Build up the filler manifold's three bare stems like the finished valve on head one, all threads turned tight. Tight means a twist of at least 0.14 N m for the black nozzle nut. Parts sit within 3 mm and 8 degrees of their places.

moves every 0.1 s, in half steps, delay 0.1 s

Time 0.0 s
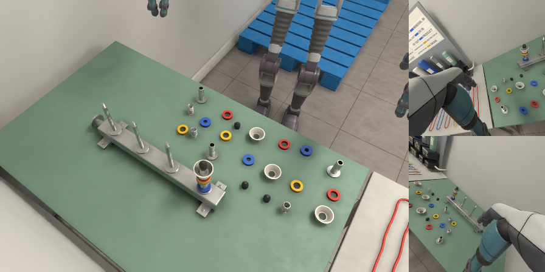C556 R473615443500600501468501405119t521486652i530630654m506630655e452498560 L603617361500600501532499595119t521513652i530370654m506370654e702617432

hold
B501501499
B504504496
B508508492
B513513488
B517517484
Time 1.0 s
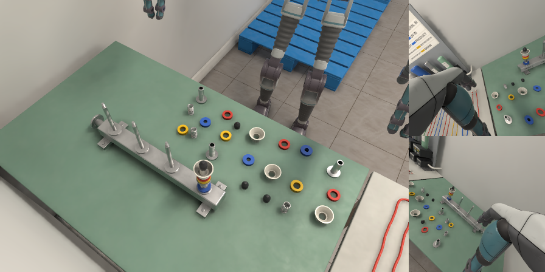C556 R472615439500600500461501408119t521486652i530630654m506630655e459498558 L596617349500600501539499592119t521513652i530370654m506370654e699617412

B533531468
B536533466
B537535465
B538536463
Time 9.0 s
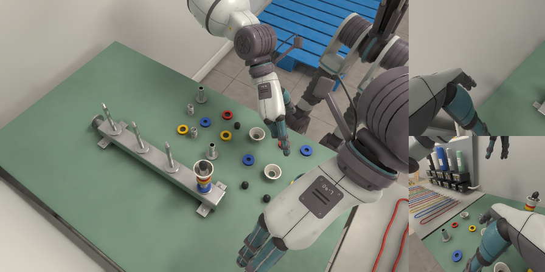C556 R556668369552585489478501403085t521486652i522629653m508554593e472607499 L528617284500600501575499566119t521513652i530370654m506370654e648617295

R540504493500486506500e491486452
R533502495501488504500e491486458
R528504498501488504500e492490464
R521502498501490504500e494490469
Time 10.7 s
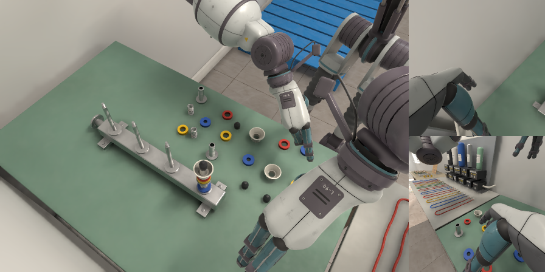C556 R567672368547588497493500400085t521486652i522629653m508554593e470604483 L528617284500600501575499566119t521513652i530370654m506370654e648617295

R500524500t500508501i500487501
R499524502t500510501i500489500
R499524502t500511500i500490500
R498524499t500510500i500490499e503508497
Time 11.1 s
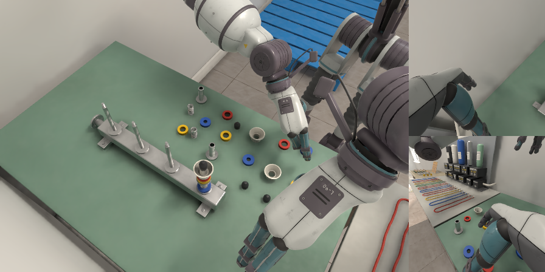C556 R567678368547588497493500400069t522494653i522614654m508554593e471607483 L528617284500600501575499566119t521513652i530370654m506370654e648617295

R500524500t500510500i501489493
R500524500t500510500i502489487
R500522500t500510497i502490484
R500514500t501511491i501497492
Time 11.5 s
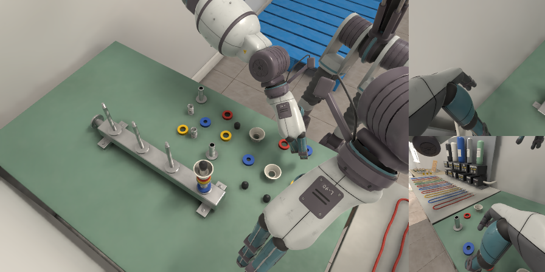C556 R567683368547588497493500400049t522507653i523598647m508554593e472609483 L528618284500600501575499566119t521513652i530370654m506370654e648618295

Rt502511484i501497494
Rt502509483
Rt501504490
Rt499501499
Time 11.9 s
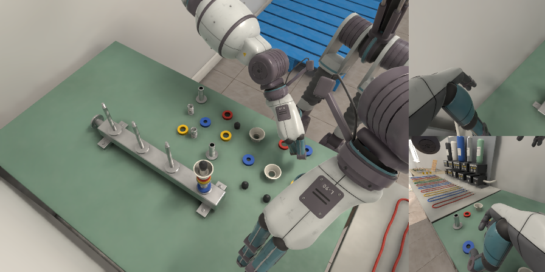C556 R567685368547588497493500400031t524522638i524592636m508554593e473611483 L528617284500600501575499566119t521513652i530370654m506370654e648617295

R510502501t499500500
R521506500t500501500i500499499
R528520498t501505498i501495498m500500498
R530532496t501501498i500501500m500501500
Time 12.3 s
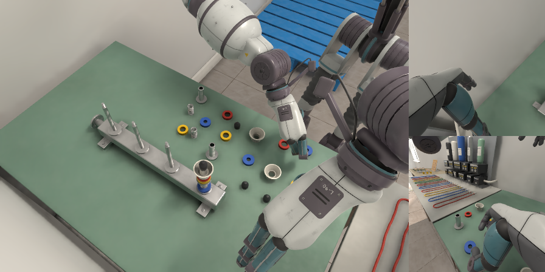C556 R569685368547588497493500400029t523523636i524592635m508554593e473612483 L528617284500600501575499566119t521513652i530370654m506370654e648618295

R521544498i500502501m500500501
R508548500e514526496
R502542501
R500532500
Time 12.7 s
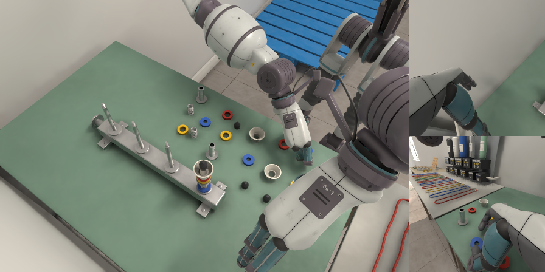C556 R574694367547588497493500400028t524525633i525592635m508554593e477620481 L528618284500600501575499566119t521513652i530370654m506370654e648618295

R500518500
hold
hold
hold
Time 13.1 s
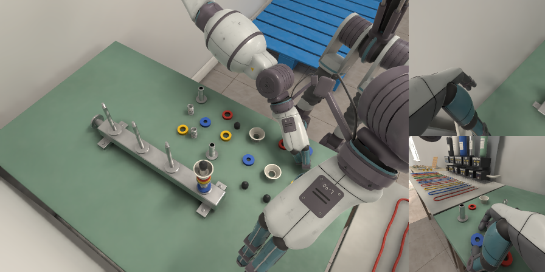C556 R574697367547588497493500400028t525524633i525592635m508554593e478621481 L528617284500600501575499566119t521513652i530370654m506370654e648617295

R499500502t499501500i499499500
R499496502t499505500i500495500
R500496500
Rt500504500i500495500
Rt500503500i500495500
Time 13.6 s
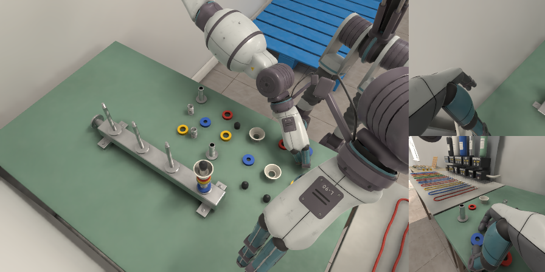C556 R574697367547588497493500400023t524528633i525588635m508554593e478621481 L528617284500600501575499566119t521513652i530370654m506370654e648618295

hold
Rt500502500i500495500
Rt500503500i500495500
Rt500498500i500500501
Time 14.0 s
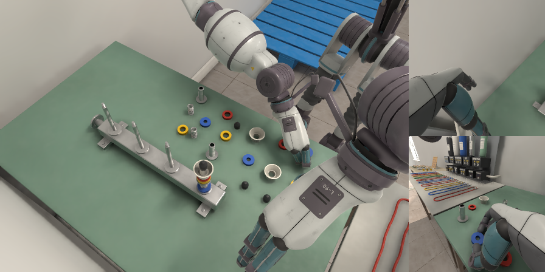C556 R574697367547588497493500400017t524531633i526583635m508554593e478621481 L528617284500600501575499566119t521513652i530370654m506370654e648617295

Rt500501499i500499499m500500499
Rt501504499i501496498m501499496
Rt501506498i501494497
Rm500500496
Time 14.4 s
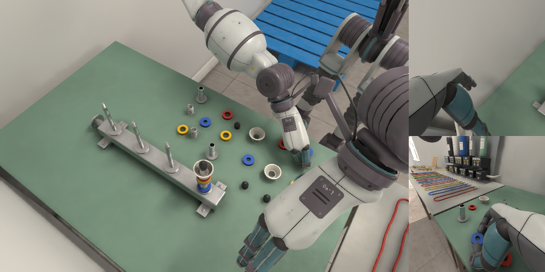C556 R574697367547588497493500400016t524531633i526582635m508554592e478621481 L528617284500600501575499566119t521513652i530370654m506370654e648618295

Rt500507498i501493498m500500496
R500498500m500500496
R494486500m500500496
R482470497i501492497m500500496
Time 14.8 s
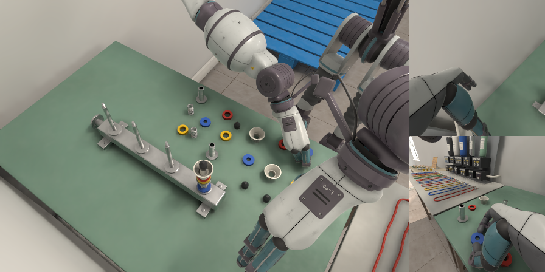C556 R574697367547588497493500400015t524532633i526582635m509553586e478621481 L528617284500600501575499566119t521513652i530370654m506370654e648618295

R458452494500506500500
R438444492502510501500m500500496
R422442490502514501500e474440526
R414442487500516500500e477440529
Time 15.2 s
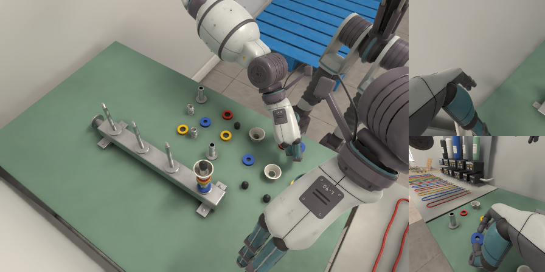C556 R565688366546588495489500401015t524532634i526582635m509554582e474614484 L528617284500600501575499566119t521513652i530370654m506370654e648618295

R410448488500516500500m500502499e482444534
R410450488500516500500e484450535
R408450488500518500500e486454533
R408454488500520500500e489456532
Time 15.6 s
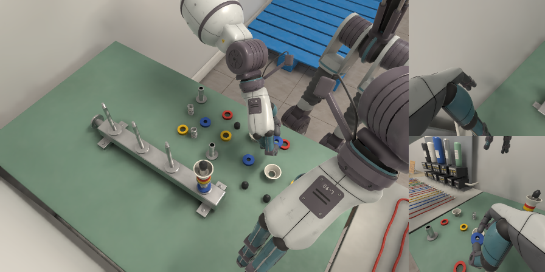C556 R544675363545588489476500403016t524532634i526582635m509555579e470602491 L528617284500600501575499566119t521513652i530370654m506370654e648617295

R406454487500520500500
R406454487500520500500
R405456489500520500500
R407456489500520500500
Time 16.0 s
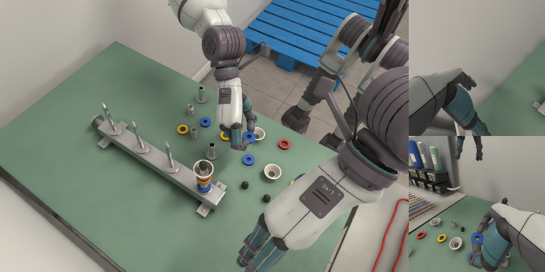C556 R523665360544588482461500408016t524532634i526582635m509556579e468593498 L528618284500600501575499566119t521513652i530370654m506370654e648617295

R406456487499520502500e495464517
R406460487499518502500
R404462486500518500500
R404464486500518500500
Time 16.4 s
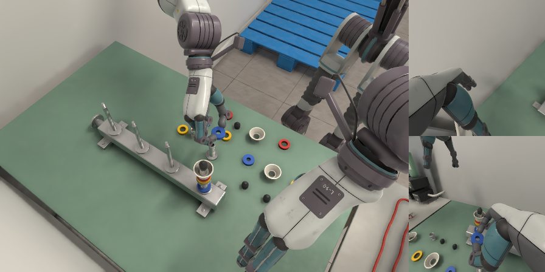C556 R503656357540588476449500414016t524532634i526582635m509556579e467586502 L528617284500600501575499566119t521513652i530370654m506370654e648617295

R401468488500518500500
R400474487499518502500e496478499
R402480486499516502500
R410486486500512500500
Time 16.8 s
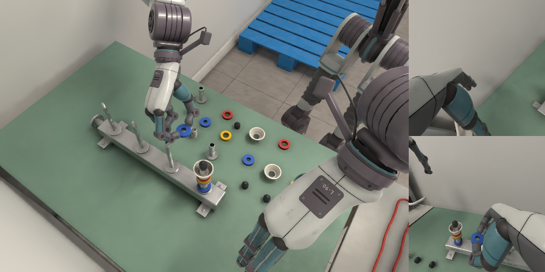C556 R481650354537588471438500422016t524532634i526582635m509556579e466581503 L528617284500600501575499566119t521513652i530370654m506370654e648618295

R430492490500508500500
R452498494
R476500497499502502500
hold
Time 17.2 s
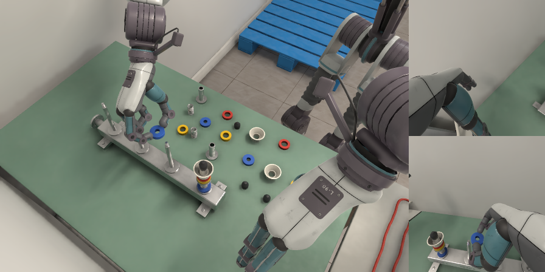C556 R468648352536588469435501424016t524532634i526582635m509556579e466579502 L528618284500600501575499566119t521513652i530370654m506370654e648618295

hold
hold
hold
hold
R512506493
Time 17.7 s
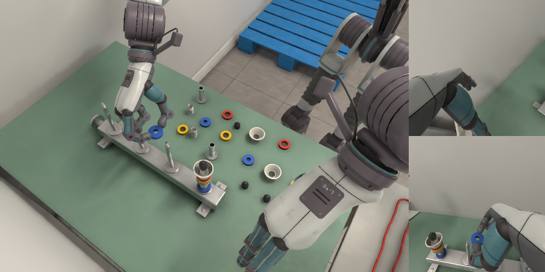C556 R467648351535588469434500425016t524532634i526582635m509556579e466579502 L528617284500600501575499566119t521513652i530370654m506370654e648618295

R523510484
R528512481e498506479
R526514483
R516516488
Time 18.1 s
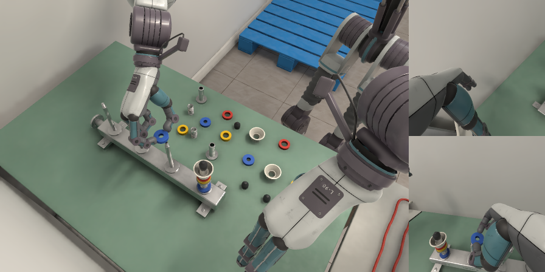C556 R471650349535588469434500425016t524532634i526582635m509556579e466581499 L528617284500600501575499566119t521513652i530370654m506370654e648618295

R507522496
R500520500
R499522502
R500522500
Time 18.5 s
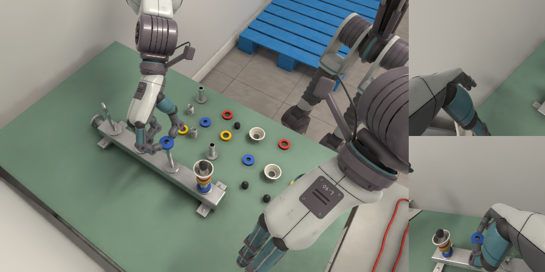C556 R474654347535588469434500425016t524532634i526582635m509556579e466583497 L528617284500600501575499566119t521513652i530370654m506370654e648618295

R500526500
R500538500
R500556500e503522490
R500570500e504528487
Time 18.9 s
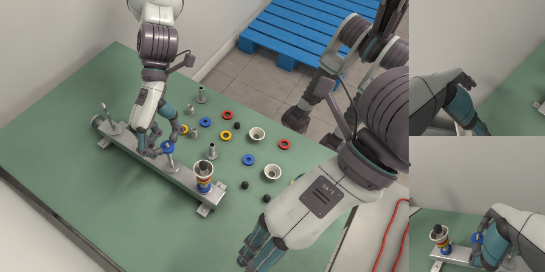C556 R474660347535588469434500425016t524532634i526582635m509556579e466586497 L528617284500600501575499566119t521513652i530370654m506370654e648617295

R498576499e508536488
R500574500e508538488
R500562500
R500546500
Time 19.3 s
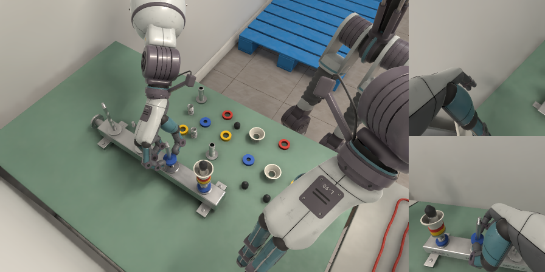C556 R474674347536588469434500425016t524532634i526582635m509556579e467593494 L528617284500600501575499566119t521513652i530370654m506370654e648617295

R500528500t500504498i501495498m500500499
R500516500t500501499i500498499m500500499
R500510500t500499500i500501500m500500501
R500506500m500500501
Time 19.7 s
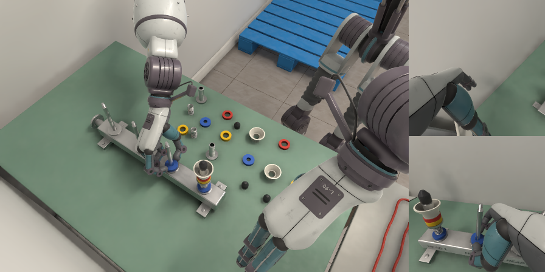C556 R474682348535588469434500425016t524532634i526582635m509556579e468597493 L528617284500600501575499566119t521513652i530370654m506370654e648617295

Rt500498500i500501500
Ri500501500
Rt500496501i500503500
Rt500492502i499508500m500499504
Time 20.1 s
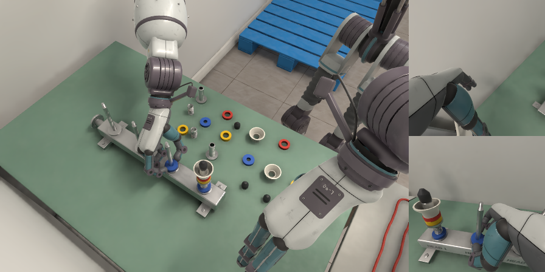C556 R474683347535588469434500425018t524531633i526583635m509556580e468598493 L528618284500600501575499566119t521513652i530370654m506370654e648618295

Rt500491500i499509499m500500507
R499494502i499506499m500500507
R497476503t500500499i500502500m500500507
R493452504m500499506
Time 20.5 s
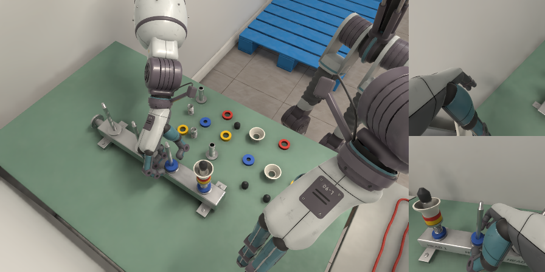C556 R474683348535588469434500425031t525522634i525592635m509555586e468598493 L528618284500600501575499566119t521513652i530370654m506370654e648618295

R491424508500498500500e490448514
R489402509500496500500t500503500i500497500m500500503
R486392511502494501500t499504500i500495500
R488394511502492499500i500495500
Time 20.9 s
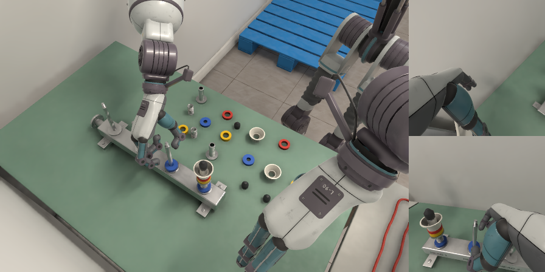C556 R472671349535588469435500424029t525524634i525592635m509554592e467588497 L528617284500600501575499566119t521513652i530370654m506370654e648617295

R489392509501490498500t500505500i501496500e492436519
R498402506500490500500e494444513
R518424497500492500500t500501499m500500499e496462505
R544448486500494500500t500498500m499500500
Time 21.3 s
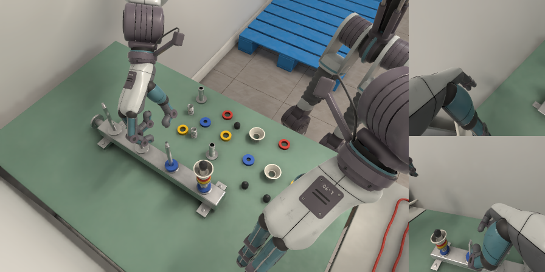C556 R470646351537588472440500420020t524530634i526586635m509554593e465576501 L528618284500600501575499566119t521513652i530370654m506370654e648618295

R569476472500492500500t500501500m499500500
R587500465501492498500t501501500i500498500m500500499
R597512462501492498500t501500500i499500500m501500500e496512451
R602514459500490500500t500501500e495512444
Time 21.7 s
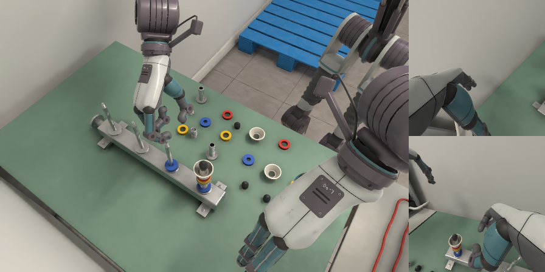C556 R484640347539588474444500417019t524530633i526585635m508554592e465575496 L528618284500600501575499566119t521513652i530370654m506370654e648618295

R604514459500488500500m500500501e499516439
R604516459500490500500e502522438
R602514459500490500500e503524434
R602518459500490500500e504526430
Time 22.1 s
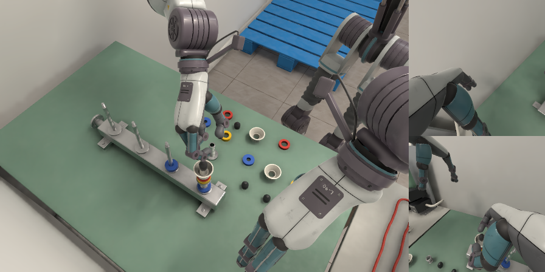C556 R506642338540589477450500413019t524531633i525586635m509554593e464578483 L528617284500600501575499566119t521513652i530370654m506370654e648617295

R602516459500490500500e506528429
R599514460498492499500e511528428
R596524464500492500500e514532429
R585536466500492500500e519538435
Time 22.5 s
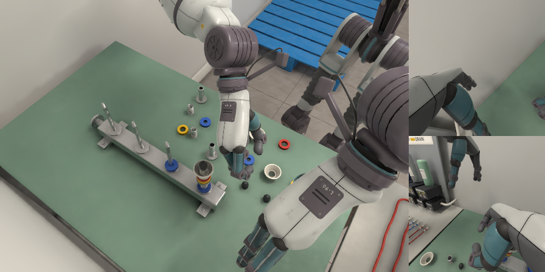C556 R528646330542589480457500410019t524531633i525586635m508554593e466584468 L528617284500600501575499566119t521513652i530370654m506370654e648618295

R564554475500492500500e518544451
R538578484498492499500e517550472
R516598494498492499500e516556488
R502604499498492499500e518556497
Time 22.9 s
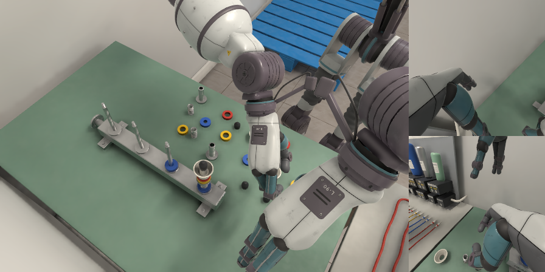C556 R542658324543589483462500407019t524531633i525586635m508554593e470593457 L528618284500600501575499566119t521513652i530370654m506370654e648618295

R500606500500494500500e517554499
R500596500500496500500e518548497
R500572500
R498544499500498500500
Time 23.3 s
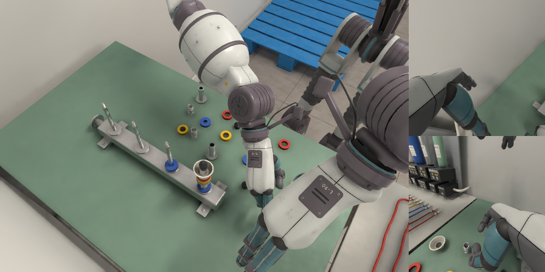C556 R543680324544589485467500406019t524531633i525586635m508554593e473604455 L528618284500600501575499566119t521513652i530370654m506370654e648618295

R499520502
hold
hold
hold
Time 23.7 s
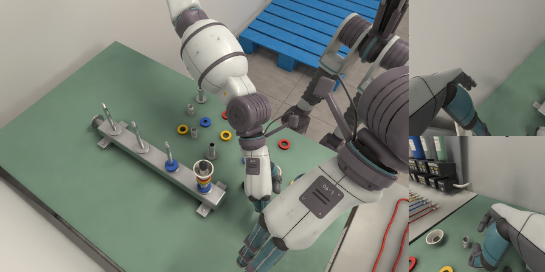C556 R543686324544588486468501405019t524531633i525586635m508554593e475607455 L528617284500600501575499566119t521513652i530370654m506370654e648617295

R509500496
R519502493t500502500i500498500
R529508492t500505500i501495500
R534516491
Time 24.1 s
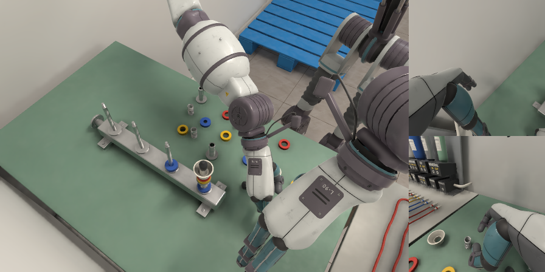C556 R544686324544588486468501405019t524531633i525586635m508554593e475608454 L528617284500600501575499566119t521513652i530370654m506370654e648617295

R531528493i501495500
R523534494i500495500
R511530497t500501500i500495500e512522495
R502524501t500502500i501495500e506512500
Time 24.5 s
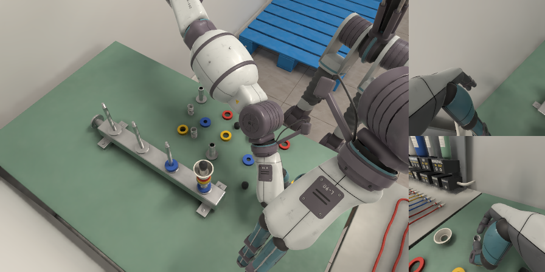C556 R551691322544589486468501405010t524536633i526579635m508554593e479614452 L528617284500600501575499566119t521513652i530370654m506370654e648617295

R500514500t500503500i501495500e502506501
R500506500t500499500i499500500e502504501
Rt500501499i500499499m500500499e499502502
Rt500504498i500497498m500499496
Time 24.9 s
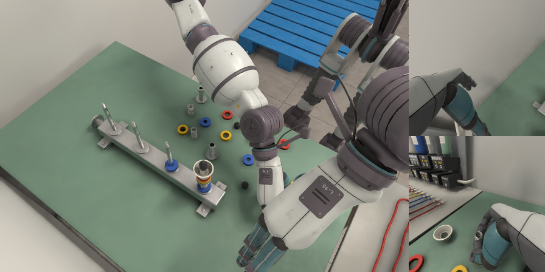C556 R551694322544588486468500405007t524537634i527575635m508554593e480616451 L528618284500600501575499566119t521513652i530370654m506370654e648618295

Rt501506497i501494497
R500500500m500500496
Rt501506498i501494498m500500496
Ri501494498m500500496
